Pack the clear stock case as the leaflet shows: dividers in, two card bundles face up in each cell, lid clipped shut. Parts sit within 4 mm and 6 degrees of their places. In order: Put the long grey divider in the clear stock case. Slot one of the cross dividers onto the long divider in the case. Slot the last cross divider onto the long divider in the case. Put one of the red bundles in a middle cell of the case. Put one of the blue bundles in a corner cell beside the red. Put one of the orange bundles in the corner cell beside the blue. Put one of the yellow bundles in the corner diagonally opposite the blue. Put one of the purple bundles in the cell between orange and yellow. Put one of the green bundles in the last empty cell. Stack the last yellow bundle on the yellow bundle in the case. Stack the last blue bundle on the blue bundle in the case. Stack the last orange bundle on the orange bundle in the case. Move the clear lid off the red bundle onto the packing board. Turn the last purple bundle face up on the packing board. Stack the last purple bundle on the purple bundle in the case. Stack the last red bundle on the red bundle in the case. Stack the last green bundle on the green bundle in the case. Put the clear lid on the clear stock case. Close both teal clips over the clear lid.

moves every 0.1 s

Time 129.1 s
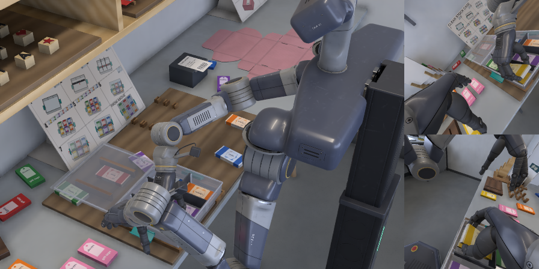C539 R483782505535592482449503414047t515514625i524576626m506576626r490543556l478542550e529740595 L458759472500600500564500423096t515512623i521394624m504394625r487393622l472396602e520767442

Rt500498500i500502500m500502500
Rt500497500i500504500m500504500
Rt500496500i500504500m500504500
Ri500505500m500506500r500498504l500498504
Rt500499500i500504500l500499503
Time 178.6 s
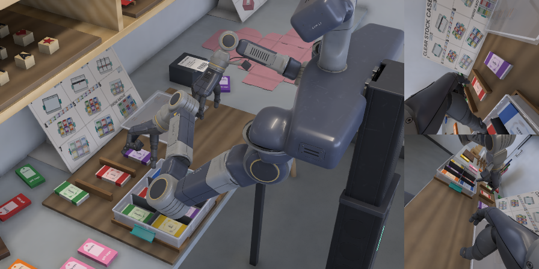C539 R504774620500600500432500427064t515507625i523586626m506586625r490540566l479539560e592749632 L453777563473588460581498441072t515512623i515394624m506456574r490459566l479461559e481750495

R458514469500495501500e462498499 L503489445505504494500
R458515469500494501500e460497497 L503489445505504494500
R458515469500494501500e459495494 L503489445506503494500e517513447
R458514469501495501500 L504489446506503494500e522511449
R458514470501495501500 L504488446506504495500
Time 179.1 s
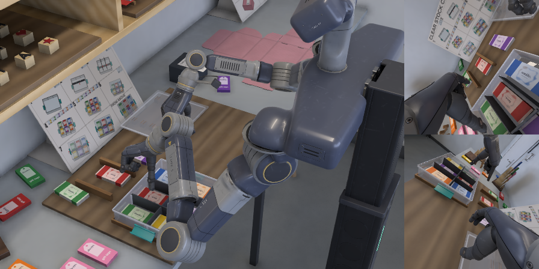C539 R480783603500600500440500420064t515507625i523586626m506586625r490540566l479539560e570747630 L454771534480594473576498435072t515512623i515394624m506456574r490459566l479461559e489758465

R458514470500495501500 L503488446506504495500
R458514470500495501500 L503489447506504494500
R459514472500495501500 L503489447505504494500
R466511477500495501500 L503489447506504494500e535503471
R476507483500497501500 L503489446506504494500
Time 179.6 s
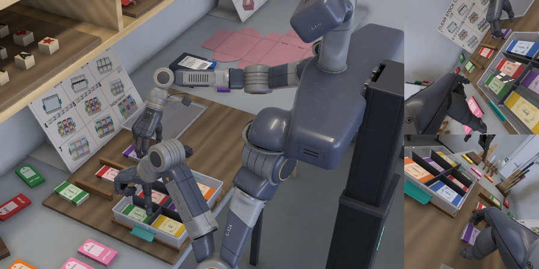C539 R459790588501600500449500414064t515507625i523586626m506586625r490540566l479539560e547742619 L456766505488598486571498429072t515512623i515394624m506456574r490459566l479461559e509764445

R488503492500499501500 L504488446506504494500
R497500498 L504488447506503494500
L504488449506503495500
L504489450505504495500
L503491459504503495500
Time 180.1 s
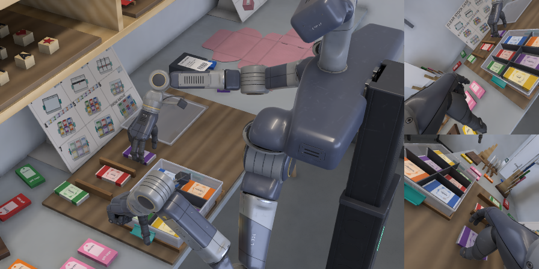C539 R457791587500600500449500414064t515507625i523586626m506586625r490540566l479539560e544741617 L458760477497600497565500424072t515512623i515394624m506456574r490459566l479461559e523763436

L502494471503502496500e504492488
L502497485502501498500e502494492
L502498495
hold
L501499501
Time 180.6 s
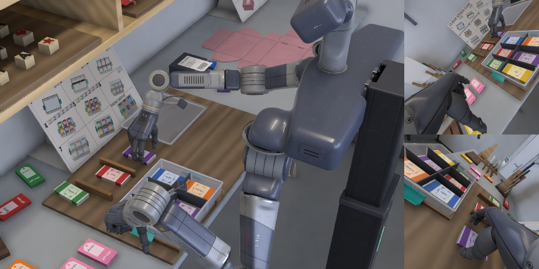C539 R457791587500600500449500414064t515507625i523586626m506586625r490540566l479539560e544741617 L458759471500600500564500424072t515512623i515394624m506456574r490459566l479461559e524761432

hold
hold
hold
R502499502 L502500501
hold
hold
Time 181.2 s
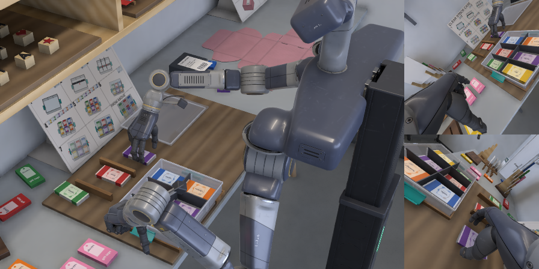C539 R457790588500600500449500414064t515507625i523586626m506586625r490540566l479539560e544741617 L458759471500600500564500424072t515512623i515394624m506456574r490459566l479461559e524761433

L501499501
R501500500
R501502500t500503500i500496500m500495501
R502508500
R502513500i500496500m500495500
R501511500t500503500i500495500m500494500
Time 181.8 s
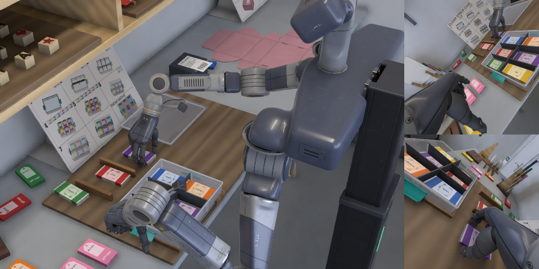C539 R457795587500600500449500414057t515510625i523582626m506581626r490540566l479539560e544743616 L458759472500600500564500424072t515512623i515394624m506456574r490459566l479461559e524761433

R501506500t500503500m500494500
Ri500495500m500495500
Rt500504500i500495500m500494500
Ri500494500m500494500
Rt500499500i500494500m500499500
